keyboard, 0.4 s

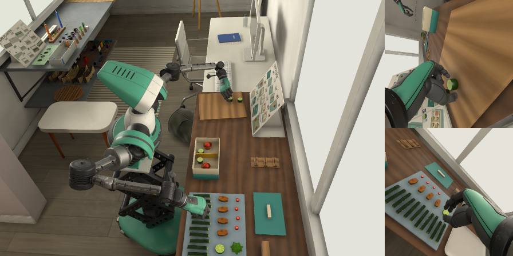R -56 1158 699, 0 100 0, 100 0 9, 11, tips 15 33 125, 24 60 125, 6 60 125, -10 40 66, -21 39 60. L 161 1323 1668, 52 84 -14, 25 1 97, 30, tips 15 -16 124, 15 -78 126, 6 -44 74, -10 -40 66, -21 -39 60. Base. Camera 2214, -5 69 72, 100 7 0

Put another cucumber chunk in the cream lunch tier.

L> x9 thumb 0 -6 0 index 0 4 0
